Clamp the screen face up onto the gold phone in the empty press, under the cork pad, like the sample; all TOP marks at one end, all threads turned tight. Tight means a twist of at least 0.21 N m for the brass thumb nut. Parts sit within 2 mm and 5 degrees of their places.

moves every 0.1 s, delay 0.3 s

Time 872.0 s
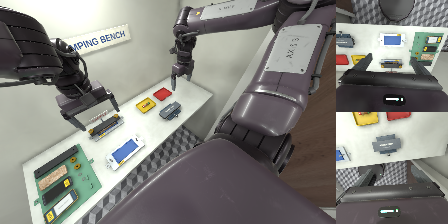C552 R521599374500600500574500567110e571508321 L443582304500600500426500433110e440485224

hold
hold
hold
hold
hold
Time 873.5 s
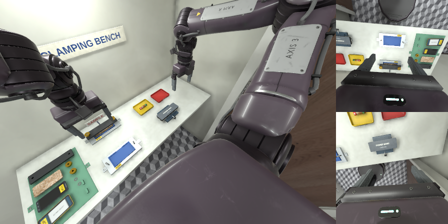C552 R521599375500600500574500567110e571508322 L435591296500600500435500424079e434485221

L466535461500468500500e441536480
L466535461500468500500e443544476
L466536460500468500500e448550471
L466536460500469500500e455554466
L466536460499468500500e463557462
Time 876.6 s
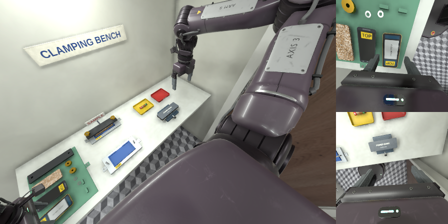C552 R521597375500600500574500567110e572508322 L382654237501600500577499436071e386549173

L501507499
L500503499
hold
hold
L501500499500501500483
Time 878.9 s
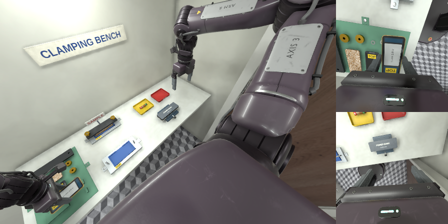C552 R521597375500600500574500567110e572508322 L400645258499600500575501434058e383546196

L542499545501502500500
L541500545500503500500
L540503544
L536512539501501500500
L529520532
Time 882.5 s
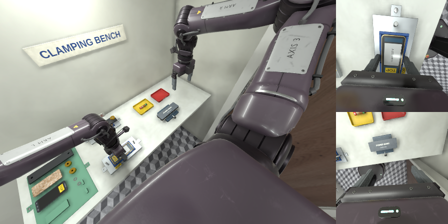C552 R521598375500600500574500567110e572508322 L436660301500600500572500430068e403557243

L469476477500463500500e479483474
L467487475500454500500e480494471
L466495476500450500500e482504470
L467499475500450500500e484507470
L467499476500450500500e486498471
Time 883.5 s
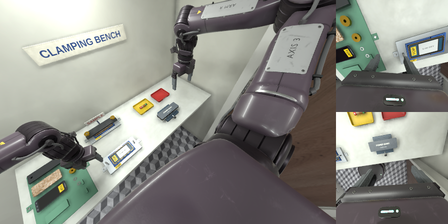C552 R522597375500600500574500567110e572508322 L408645280500600500581500558068e386549213

L466499475500450500500
L466499476500450500500e498503475
L467500475500450500500e499501477
L467501475500452500500
L464503473500458500500
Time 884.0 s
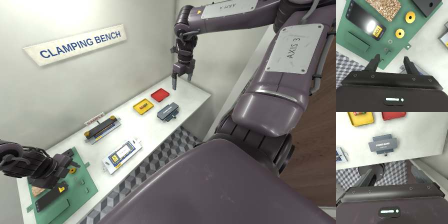C552 R522597375500600500574500567110e572508322 L389646267500600500500500600068e383553196

L463506473500466500500
L473511480500480500500
L486515489500493500500
L495510496
hold
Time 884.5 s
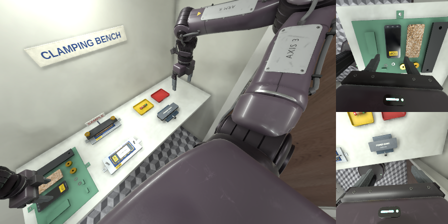C552 R522598375500600500574500567110e572508323 L370649254500600500430500571068e384556185

L501499499
hold
L500500499
L500506499
L501513499
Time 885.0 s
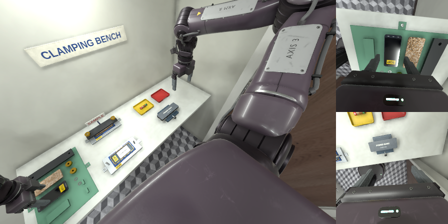C552 R522598375500600500574500567110e572508322 L367652252500600500428500569068e384557185

L501518499
L501520499
L501516499
L500510499
L500504499
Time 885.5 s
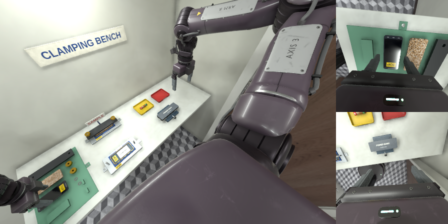C552 R522598375500600500574500567110e572508322 L368659252500600500428500570068e384560187

L501501499
L501500499
L500500499500500500483
hold
hold
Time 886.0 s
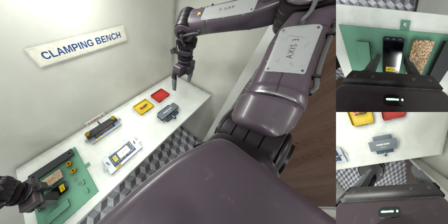C552 R522598375500600500574500567110e572508322 L367663252500600500428500570068e384561187

hold
hold
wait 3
L501491499
L502482500500501500500
L508471505500508500500e498488502
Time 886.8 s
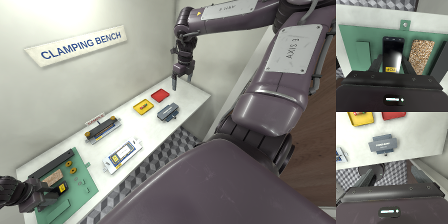C552 R522598375500600500574500567110e572508322 L367663252500600500428500570055e384561187

L516465510500518500500e498485504
L525471516500532500500e498488512
L530482520500542500500e498490519
L532490521500547500500
L532494522500548500500
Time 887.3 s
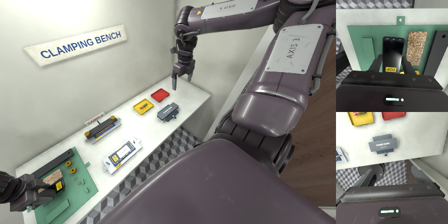C552 R522598375500600500574500567110e572508322 L372649256500600501443499582055e383554188

L533498522500547500500
L533500521500547500500
L533499521500548500500e503495530
L532499522501548500500e504493530
L533499522501548500500e506494531
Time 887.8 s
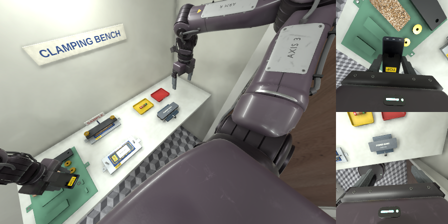C552 R522597375500600500574500567110e572508322 L390645268500600500528500596055e383551200

L533500521500547500500e508496532
L532500521500547500500e510494533
L532499521500548500500
L532498522500548500500
L532500521500547500500
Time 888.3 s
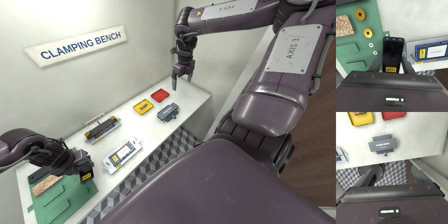C552 R522597375500600500574500567110e572508322 L407645280500600500593500537055e387548217

L533500522500547500500
L535503523500544499500
L535512524501531499500
L533520521501517500500
L521522513501508500500
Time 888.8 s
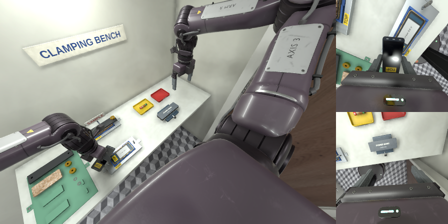C552 R521597375500600500574500567110e572508322 L425646293500600500586500450055e396545235

L508520504
L501512500
hold
hold
hold
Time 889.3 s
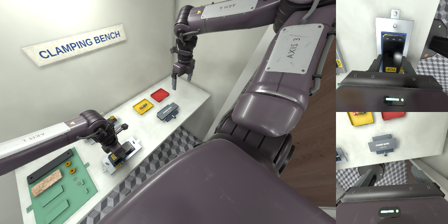C552 R521598375500600500574500567110e572508321 L437656301500600500572500430055e403551244

hold
hold
L500501498
L499503498
L500504499
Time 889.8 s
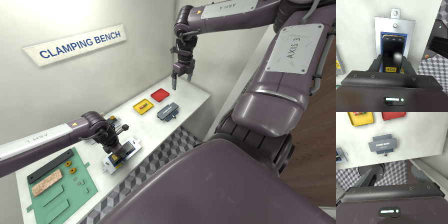C552 R521597375500600500574500567110e572508322 L437657301500600501572500431055e404551244

L500503499
L500502499
L500502498
L500502498
L500501499499501500510
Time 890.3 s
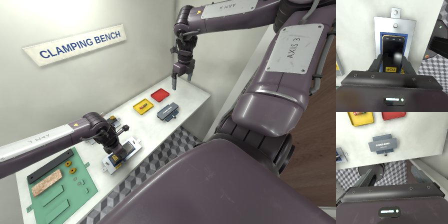C552 R521597375500600500574500567110e572508322 L437658301500600501572500431055e404552244

hold
L500499498500500500500
hold
hold
L500499499
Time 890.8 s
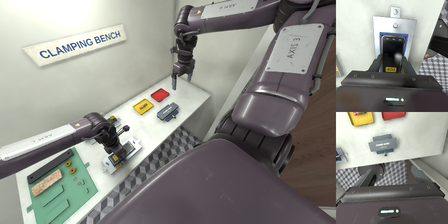C552 R521597375500600500574500567110e572508322 L437659301500600500571500430064e404553245

hold
hold
L500490499
L497480497
L485472492
L471470486
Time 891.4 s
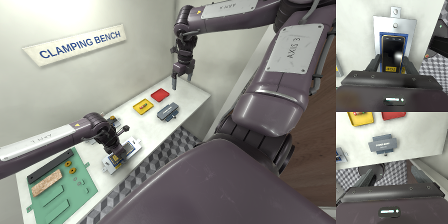C552 R521597375500600500574500567110e572508322 L437658301500600500571500430065e404552245

L456478480e479480472
L447489475
L443496473
L443498474
L444499475
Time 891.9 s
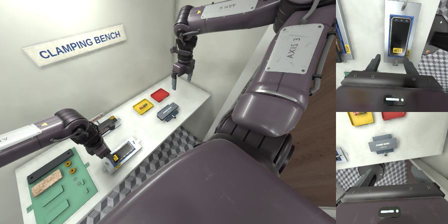C552 R521598375500600500574500567110e572508322 L419646293500600500572500430065e394542232

L444500474
L443500474
L442499474
L443499474
L444500474e495508483
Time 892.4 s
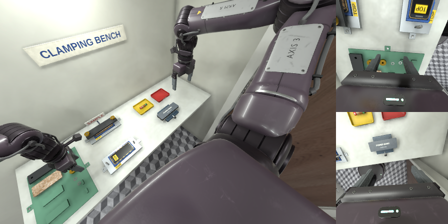C552 R522598375500600500574500567110e572508322 L388646280500600500571500430065e387541214

L447502476e497508490
L454506478e499506498
L469510486e500508504
L485513492
L495509497500500501500
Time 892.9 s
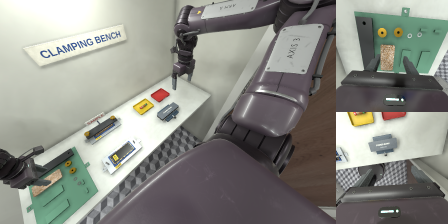C552 R522597375500600500574500567110e573508322 L358647267501600500571500430065e385542206

hold
hold
hold
hold
hold
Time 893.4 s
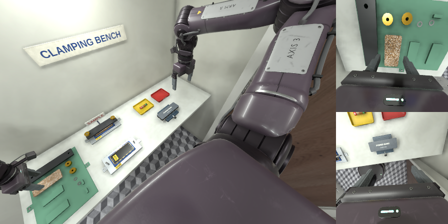C552 R522598375500600500574500567110e573508322 L354651265500600500571500430065e384545206

L501500499
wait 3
L501506499
L501513499
L500518499500499500500
L499519499
L500516498
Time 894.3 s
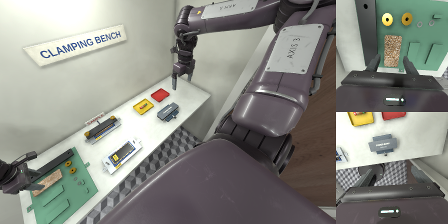C552 R522597375500600500574500567110e572508322 L354653265500600500571500430065e384547207

L500510499
L500505499
hold
L501500499
L501500499500500500485
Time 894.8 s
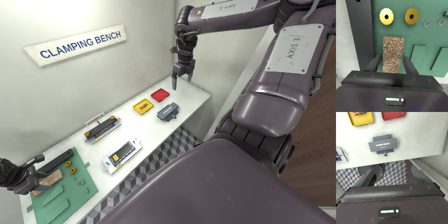C552 R522597375500600500574500567110e573508322 L354661265500600500572500431065e385551209

hold
hold
hold
hold
hold
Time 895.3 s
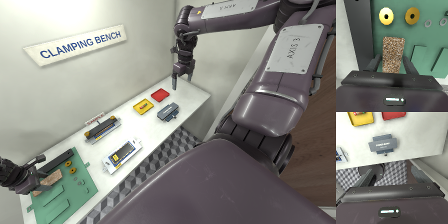C552 R522598375500600500574500567110e573508322 L354662265500600500572500431065e385551210

hold
hold
L500490499
L502480500
L513470504
L526465509
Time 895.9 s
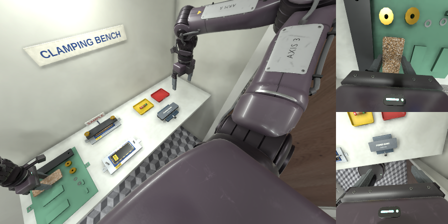C552 R522598375500600500574500567110e573508322 L354660265500600500572500431053e385550209

L541471516
L554483522
L560493525
L561498525
L561500525
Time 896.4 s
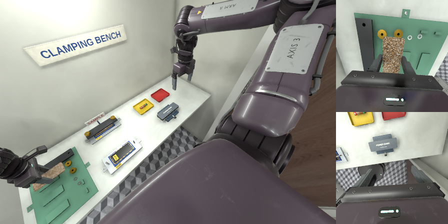C552 R522597375500600500574500567110e572508322 L371646273499600500572500431053e385543208

L560500524
L560499524e513502534
L560500524e517502538
L560500524
L559502524
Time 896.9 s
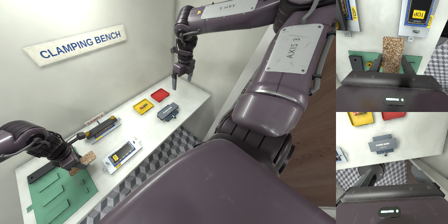C552 R522597375500600500574500567110e572508322 L404646287500600500572500431053e389544222

L554509522
L546516518
L529521511
L511520504
L501512499
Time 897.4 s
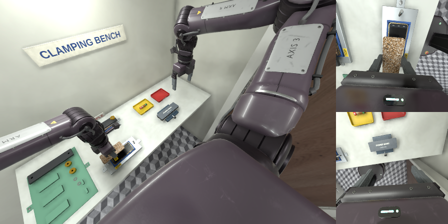C552 R521598375500600500574500567110e572508322 L434650299500600499572500431053e401549241

L500504498
hold
hold
L500501499
L499503499
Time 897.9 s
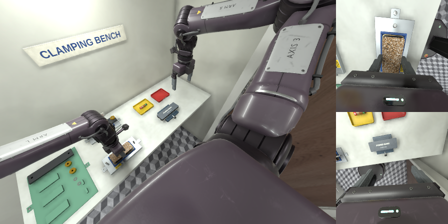C552 R521598375500600500574500567110e572508322 L437656301500600500572500431053e404553244

L499504499
L500504499
L500504498
L500503498
L500502498
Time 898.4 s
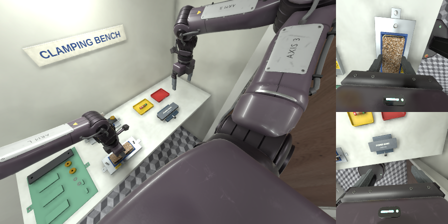C552 R521598375500600500574500567110e572508322 L437658301500600500572500431053e404554244

L500501499501500500510
hold
L500500499500500500500
hold
hold
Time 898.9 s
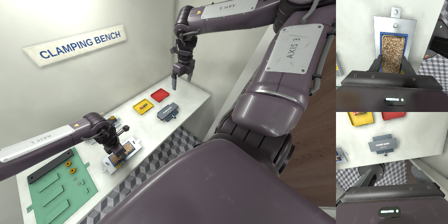C552 R521598375500600500574500567110e572508322 L437659301500600500572500431053e404554244

hold
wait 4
L499499498
hold
hold
hold
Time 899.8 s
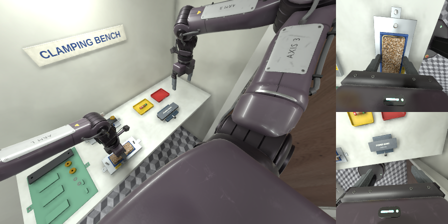C552 R521598375500600500574500567110e572508322 L437659301500600500572500431063e404555244

L500490499
L498480498
L485472495
L468471493
L453478490
L444488489
